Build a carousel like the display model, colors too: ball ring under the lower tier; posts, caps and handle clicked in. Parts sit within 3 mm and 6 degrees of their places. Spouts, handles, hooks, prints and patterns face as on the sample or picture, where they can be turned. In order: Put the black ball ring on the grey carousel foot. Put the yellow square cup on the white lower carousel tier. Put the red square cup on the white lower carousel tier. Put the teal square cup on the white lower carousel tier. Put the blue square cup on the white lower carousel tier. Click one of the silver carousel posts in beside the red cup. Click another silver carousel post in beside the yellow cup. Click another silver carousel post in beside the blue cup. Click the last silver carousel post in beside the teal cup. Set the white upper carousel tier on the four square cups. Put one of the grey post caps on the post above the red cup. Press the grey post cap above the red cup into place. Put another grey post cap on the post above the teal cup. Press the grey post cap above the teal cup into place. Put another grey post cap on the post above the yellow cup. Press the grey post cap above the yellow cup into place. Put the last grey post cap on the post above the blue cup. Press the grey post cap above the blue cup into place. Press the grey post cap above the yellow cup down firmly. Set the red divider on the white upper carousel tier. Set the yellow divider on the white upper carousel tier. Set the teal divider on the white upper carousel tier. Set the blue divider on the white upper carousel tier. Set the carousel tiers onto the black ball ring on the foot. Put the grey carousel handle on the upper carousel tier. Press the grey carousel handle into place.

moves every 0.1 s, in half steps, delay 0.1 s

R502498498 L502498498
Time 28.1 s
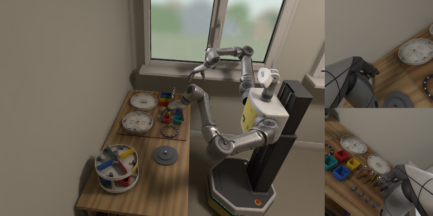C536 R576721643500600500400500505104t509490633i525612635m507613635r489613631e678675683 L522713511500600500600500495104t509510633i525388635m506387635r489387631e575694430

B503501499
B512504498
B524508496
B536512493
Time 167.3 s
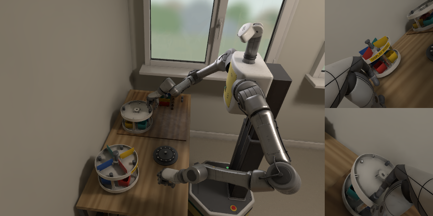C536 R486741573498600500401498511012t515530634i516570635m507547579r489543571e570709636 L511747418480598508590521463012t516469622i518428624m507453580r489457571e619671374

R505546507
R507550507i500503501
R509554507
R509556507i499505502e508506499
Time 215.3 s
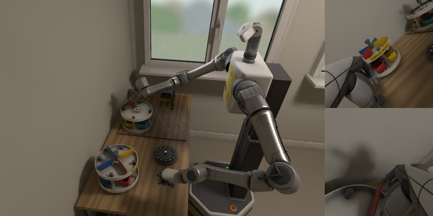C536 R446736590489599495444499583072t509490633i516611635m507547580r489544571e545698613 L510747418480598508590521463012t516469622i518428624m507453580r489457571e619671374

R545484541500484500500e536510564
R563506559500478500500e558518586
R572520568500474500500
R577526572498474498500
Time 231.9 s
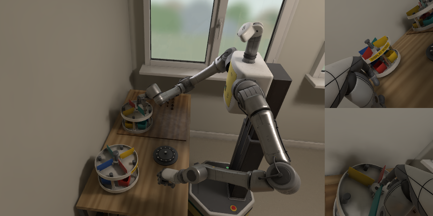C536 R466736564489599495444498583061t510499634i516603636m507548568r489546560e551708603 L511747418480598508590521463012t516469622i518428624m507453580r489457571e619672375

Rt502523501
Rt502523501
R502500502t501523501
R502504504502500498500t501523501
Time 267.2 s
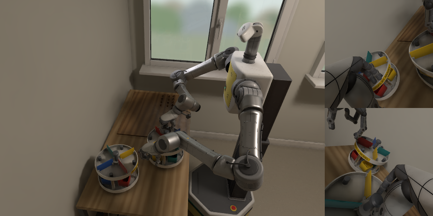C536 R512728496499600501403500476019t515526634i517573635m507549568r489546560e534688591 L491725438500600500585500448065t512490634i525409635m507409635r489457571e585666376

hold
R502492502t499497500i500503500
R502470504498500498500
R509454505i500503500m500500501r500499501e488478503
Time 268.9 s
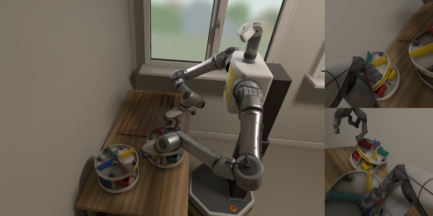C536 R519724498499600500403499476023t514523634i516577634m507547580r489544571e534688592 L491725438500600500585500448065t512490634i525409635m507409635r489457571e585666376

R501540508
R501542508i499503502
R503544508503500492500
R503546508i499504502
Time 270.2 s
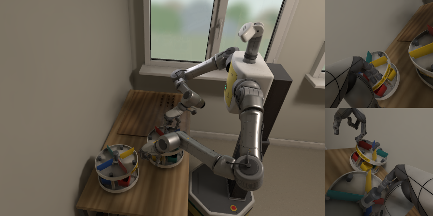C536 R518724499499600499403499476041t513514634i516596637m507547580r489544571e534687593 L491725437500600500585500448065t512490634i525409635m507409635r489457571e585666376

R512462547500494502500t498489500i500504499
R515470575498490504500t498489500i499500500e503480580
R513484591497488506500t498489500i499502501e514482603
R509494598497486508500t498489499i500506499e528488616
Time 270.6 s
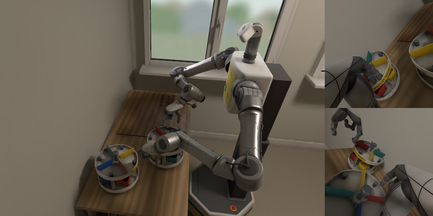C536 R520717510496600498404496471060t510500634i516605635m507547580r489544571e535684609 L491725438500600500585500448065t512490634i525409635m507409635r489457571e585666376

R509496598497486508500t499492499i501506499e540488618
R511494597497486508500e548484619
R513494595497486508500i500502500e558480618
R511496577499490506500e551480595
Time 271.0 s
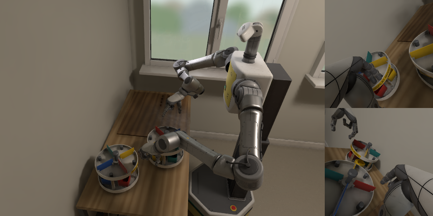C536 R521716530490599495408489461074t509490633i517612634m507547580r489544571e545681634 L491725438500600500585500448065t512490634i525409635m507409635r489457571e586666375

R508500549498494504500
R506500517498494502500e546554517
R505498509498494502500e594656477
R505500522e632704440
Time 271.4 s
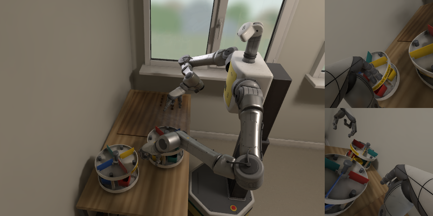C536 R522715539487599493411485456073t509490633i516611635m507547580r489544571e558694639 L491725438500600500585500448065t512490634i525409635m507409635r489457571e586666376

R504502532500500502500e639684415
R504504532500500504500e625646397
R503504528500498504500e608614389
R503506530e596588388
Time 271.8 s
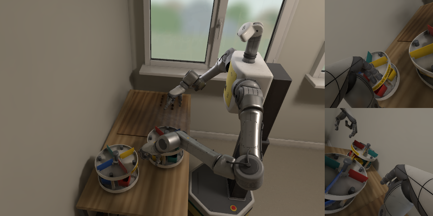C536 R523716545486599492412484454073t509490633i516611635m507547580r489544571e585726620 L491725438500600500585500448065t512490634i525409635m507409635r489457571e585666376

R504510532500498504500e588564393
R505512530e572544411
R504508518e536522449
Re508506481
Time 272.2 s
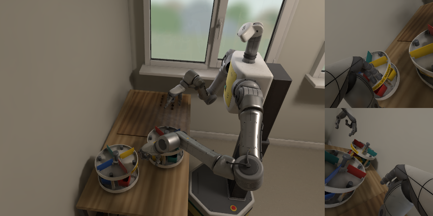C536 R523718550485598491413482453073t509490633i516611635m507547580r489544571e599736603 L491725437500600500585500448065t512490634i525409635m507409635r489457571e585666376

R502500502
hold
R502498502500498500500
hold
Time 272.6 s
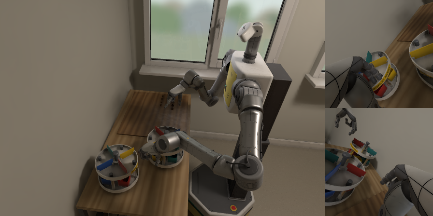C536 R523718551485598491413483453073t509490633i516611635m507547580r489544571e599736603 L491725438500600500585500448065t512490634i525409635m507409635r489457571e585666376

R502498502500500500500
hold
hold
hold
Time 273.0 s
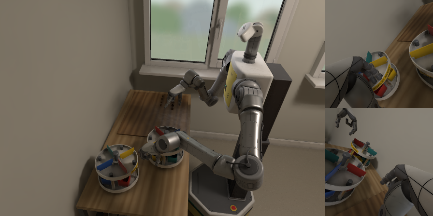C536 R523718551485598492414483453073t509490633i516611635m507547580r489544571e599736603 L491725438500600500585500448065t512490634i525409635m507409635r489457571e585666376

hold
hold
hold
hold
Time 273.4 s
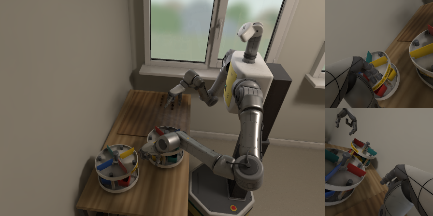C536 R523718551485598492414483453073t509490633i516611635m507547580r489544571e599736603 L491725438500600500585500448065t512490634i525409635m507409635r489457571e585666376

done
